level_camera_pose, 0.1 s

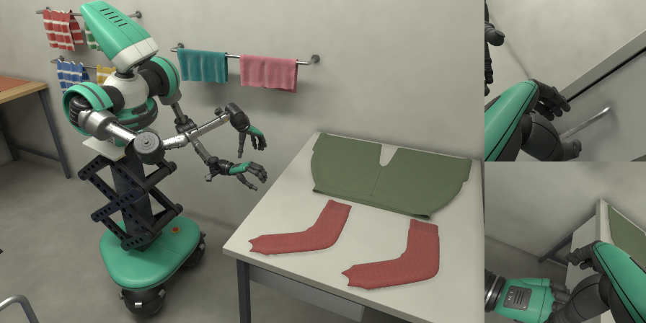R 1 712 1322, -5 100 -6, 65 8 76, 94, tips 15 -7 125, 21 100 126, 4 104 125, -12 104 122, -28 103 103. L 38 837 1264, 72 58 -37, -52 81 25, 44, tips 15 -17 124, 21 -77 126, 4 -77 125, -12 -77 122, -27 -79 109. Base. Camera 976, -2 50 87, 100 4 0
R500678580495600494565508576094t500500500i500500500m500500500r500500500l500500500 L509709566572558463448581525044t500500500i500500500m500500500r500500500l500500500 B500500500

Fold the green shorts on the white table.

R499678578496600495565507575092t500501500i500501500m500499500r500498500l500500501 L506706576570564470440576523049t500502500i500499500m500498500r500498500l500498500
